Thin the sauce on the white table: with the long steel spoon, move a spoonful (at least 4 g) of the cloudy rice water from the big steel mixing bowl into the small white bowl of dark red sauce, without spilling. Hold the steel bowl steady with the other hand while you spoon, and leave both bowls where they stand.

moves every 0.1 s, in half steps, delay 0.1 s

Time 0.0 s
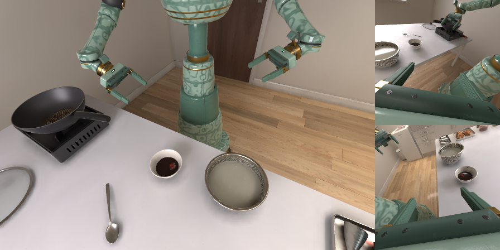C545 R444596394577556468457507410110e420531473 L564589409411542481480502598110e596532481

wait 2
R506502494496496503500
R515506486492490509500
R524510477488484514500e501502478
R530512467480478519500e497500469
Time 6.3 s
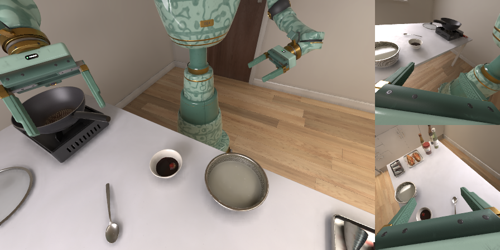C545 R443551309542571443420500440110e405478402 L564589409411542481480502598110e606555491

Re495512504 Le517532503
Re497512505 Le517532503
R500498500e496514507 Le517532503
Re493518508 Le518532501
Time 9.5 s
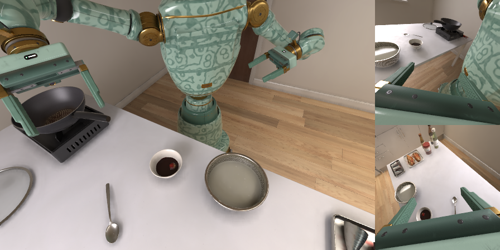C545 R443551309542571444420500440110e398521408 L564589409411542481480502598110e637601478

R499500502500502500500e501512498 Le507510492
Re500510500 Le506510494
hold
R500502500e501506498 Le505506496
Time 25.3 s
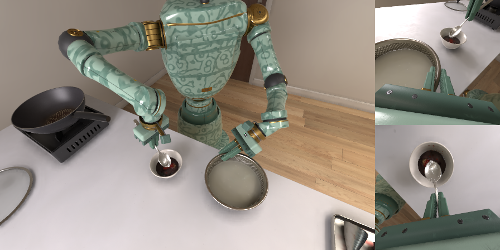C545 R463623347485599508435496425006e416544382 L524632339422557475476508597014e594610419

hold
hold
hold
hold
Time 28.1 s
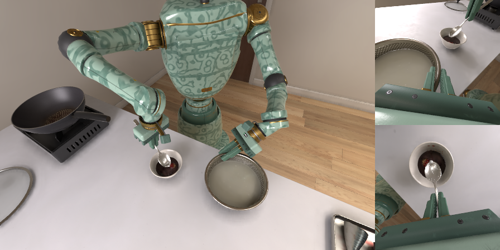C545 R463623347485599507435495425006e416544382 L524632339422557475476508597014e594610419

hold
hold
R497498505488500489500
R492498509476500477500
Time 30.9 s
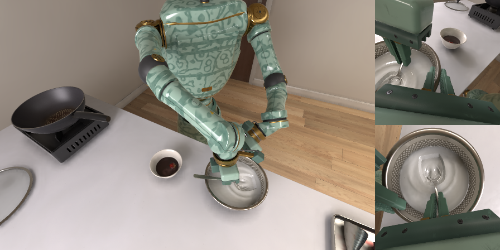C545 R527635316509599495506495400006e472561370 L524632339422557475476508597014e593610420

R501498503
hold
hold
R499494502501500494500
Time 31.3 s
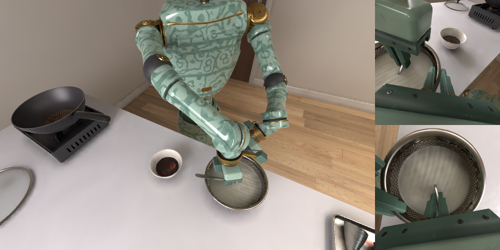C545 R527636316507600494506494400006e476561371 L524632339422557475476508597014e593610420

R492476502503500463500
R485454503503500430500
R489442503501500429500
R503446502501500445500
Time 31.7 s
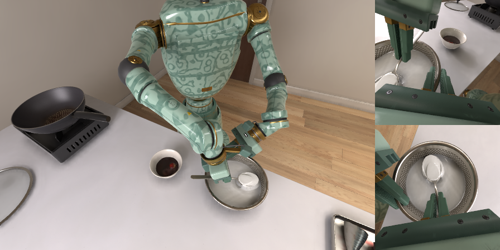C545 R525629316539592495504493400006e458560369 L524632339422557475475508597014e593610420

R509466500502500469500
R503486499500500488500
hold
R501498503
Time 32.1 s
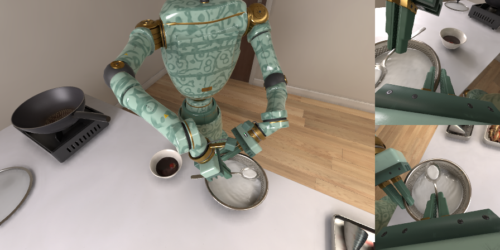C545 R526624316556582495502492400006e445564369 L524632339422557475476508597014e593610420

hold
hold
R499498502
hold
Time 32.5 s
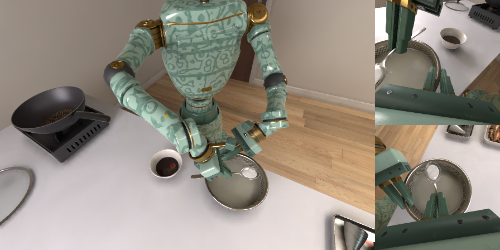C545 R526624317556582495502492400006e445564370 L524632339422557475475508597014e593610420

hold
hold
hold
hold
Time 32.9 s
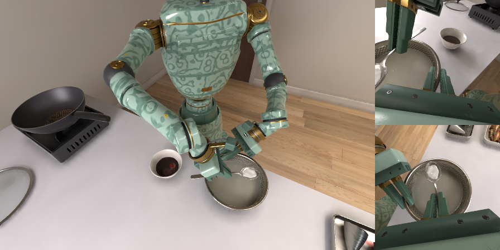C545 R526623317556582495502492400006e445564370 L524632339422557475476508597014e593610420

hold
hold
hold
hold
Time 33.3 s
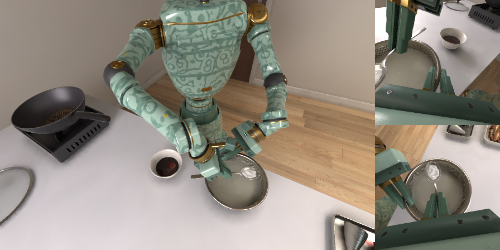C545 R526623317556582495502492400006e445564370 L524632339422557475476508597014e593610420

hold
hold
hold
hold
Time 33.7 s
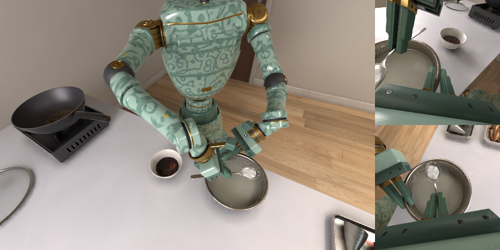C545 R526623317556582495502492400006e445564370 L524632339422557475476508597014e593610420

hold
hold
R494500503497502496500
R486500508495504493500
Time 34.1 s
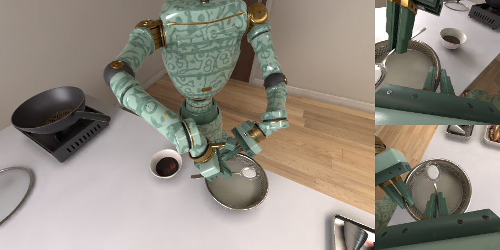C545 R526623317557582495502492400006e445564370 L524632339422557475476508597014e593610420

R476496514497508494500e457492508
R467494518499510497500
R455496523501514498500
R448496528503516499500
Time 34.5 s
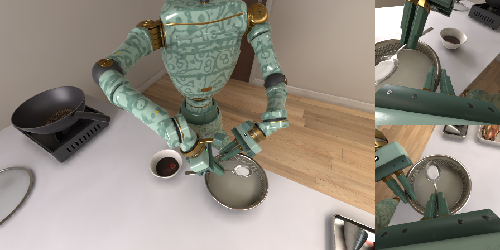C545 R520623320559580489495490401006e436562371 L524632339422557475476508597014e594610420

R437498534502520501500
R429498536502522501500
R422498541502524501500
R414496546503528504500
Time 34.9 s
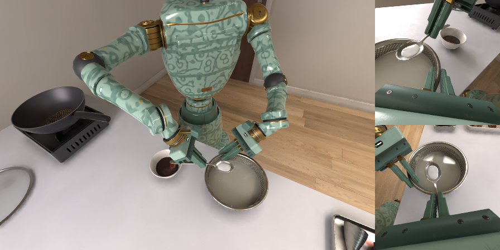C545 R507623326557580481481491402006e421559377 L524632339422557475476508597014e593610420

R414496546503528504500
R414498546501528503500
R415498544503530504500
R415498544502530505500
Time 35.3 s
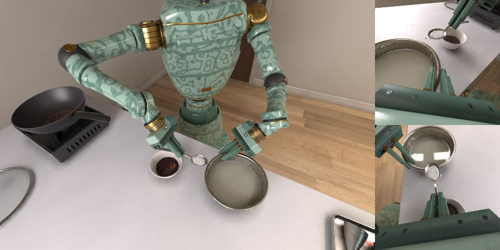C545 R486623337549581469458491410006e403557390 L524632339422557475476508597014e593610420

R423498539502526505500
R430500534501524503500
R438508529501522503500
R448516528500520500500
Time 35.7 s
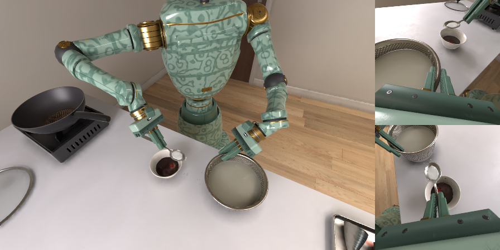C545 R470623345540582460441490420006e391559405 L524632339422557475476508597014e593610420

R458520522500516500500
R467520518500512500500
R477520512499508497500
R484520507501504498500
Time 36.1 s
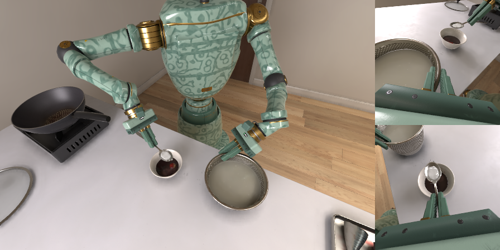C545 R461627349536582456432490427006e386562414 L524632339422557475476508597014e593610420

R492516502509502508500
R500508500517502519500
R504496497524500527500e534474436
R506486494530500533500
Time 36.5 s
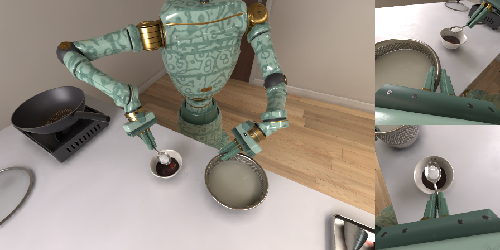C545 R460630350528589463432491428006e387561412 L524632339422557475475508597014e594610420

R507482492531500534500
R508482493531500534500
R507478495531500534500
R507478495531500531500
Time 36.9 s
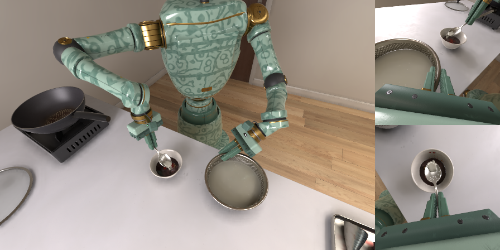C545 R461627348507598483434492426006e398553395 L524632339422557475475508597014e593610420

R507480495526500526500
R505484496519500522500
R503490499511500513500
R502496501
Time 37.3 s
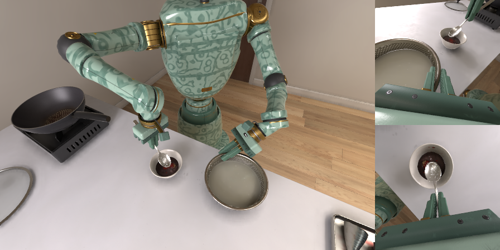C545 R463623347486599504435494424006e413546384 L524632339422557475476508597014e593610420

hold
hold
hold
hold
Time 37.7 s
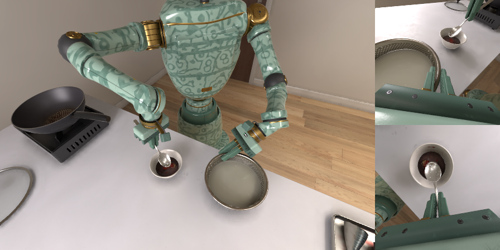C545 R463623347485599504435494424006e414546383 L524632339422557475476508597014e593610420

hold
hold
hold
hold
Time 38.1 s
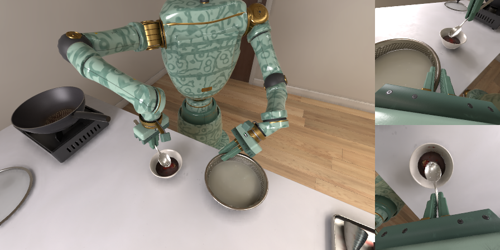C545 R463623347485599504435494424006e414546383 L524632339422557475476508597014e593610420

hold
hold
R494500506488500489500 L500496500500498500516
R490500513477500476500 L500496500500498500532
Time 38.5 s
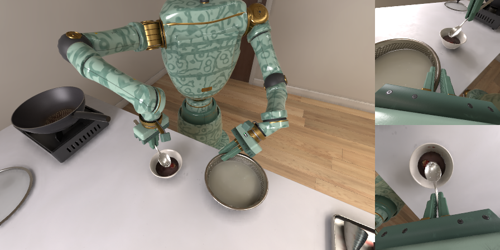C545 R463623347486599503435493424006e414546383 L524632339422557475475508597014e593610420

R490502517472498468500
R498506520468494463500 L501496503
R522514522471486463500 L503484504
R545522526474478465500 L507466504e508496498
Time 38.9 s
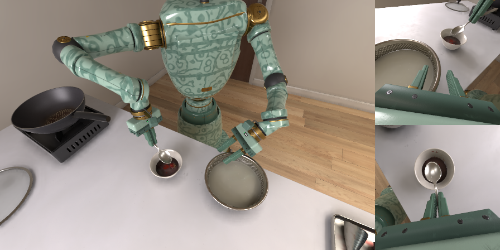C545 R462624351512597481436492424006e397553396 L524631339422557475475508596046e594610420

R559536529475472467500e481530526 L521448507
R566548530478470469500e492526509 L534434510
R562568528483472472500e504530493 L545426514
R549582523488476477500e512536484 L550428517
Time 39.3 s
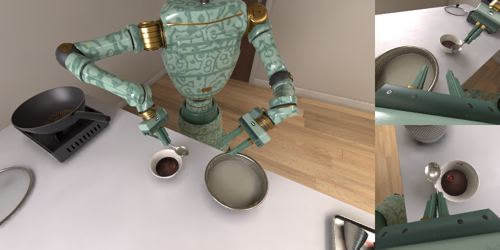C545 R475634356538587470451491413006e392559402 L530618341422557474474509596046e599607419

R531574518492484486500e514536483 L545436514
R512556511497492494500e512526486 L535452511
R504538505 L521472507
R501522503
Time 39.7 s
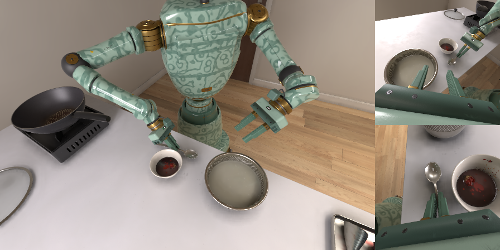C545 R480649359549582470459491409006e395566399 L539606343422557474474509596046e608602420

R499510502 L499498502
hold
R500500500
hold
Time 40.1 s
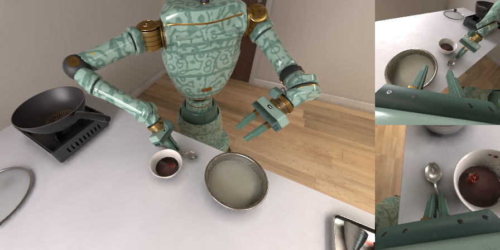C545 R480651360549582470460491409006e396568398 L539606344422557475475508596046e608602420

hold
L500498500
hold
R500498500500500500520
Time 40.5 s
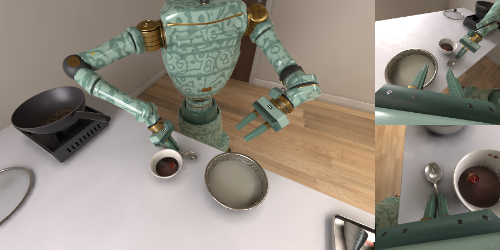C545 R480651359549582470460491409006e396568398 L539606344422557475475508596046e608601420

hold
hold
hold
R498492503498500499503
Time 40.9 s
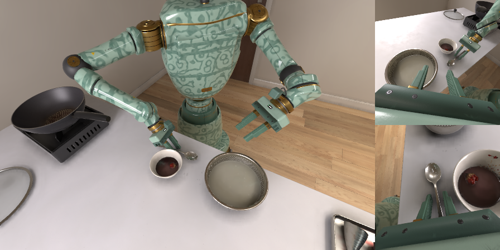C545 R480651359549582470460491409026e396568398 L539606344422557475475508596046e608601419

R491474508
R482448511500500500515
R480424512
R481416513500500500516
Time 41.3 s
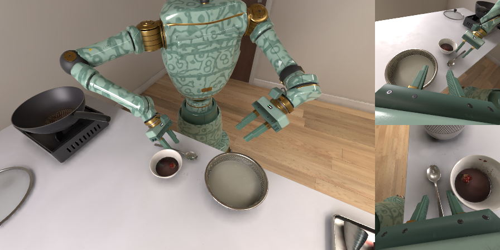C545 R478642361549582470459491409044e393565402 L539606344422557475475508596046e608601419

R485422510
R491442508
R498474503
R500492500
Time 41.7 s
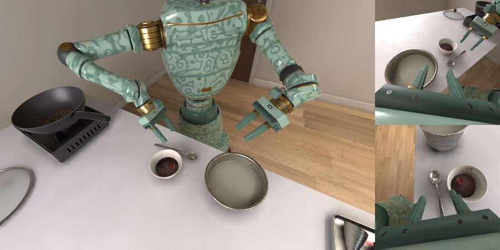C545 R475628363549581470459491409060e387562411 L539606344422557475475508596046e608601420

R500498500
hold
hold
hold
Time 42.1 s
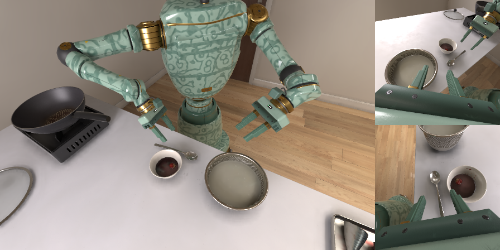C545 R475628363550581470459491409060e387562412 L539606344422557475475508596046e608601419

hold
hold
hold
hold
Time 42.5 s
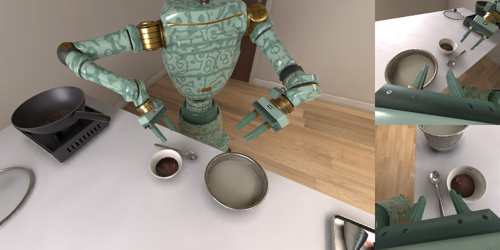C545 R475628363550581470459491409060e387562412 L539606344422557475475508596046e608601419

hold
hold
hold
hold
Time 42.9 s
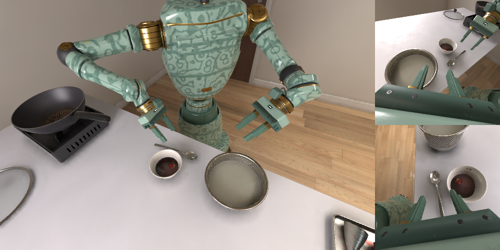C545 R475628363550581470459491409060e387562412 L539606344422557475475508596046e608601419

hold
hold
hold
hold
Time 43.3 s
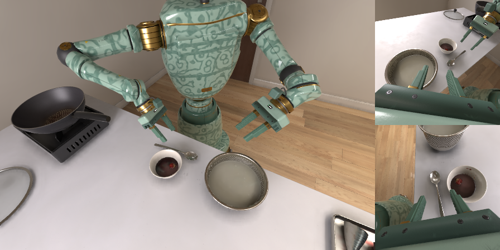C545 R475628363550581470459491409060e387562412 L539606344422557475475508596046e608601419

done
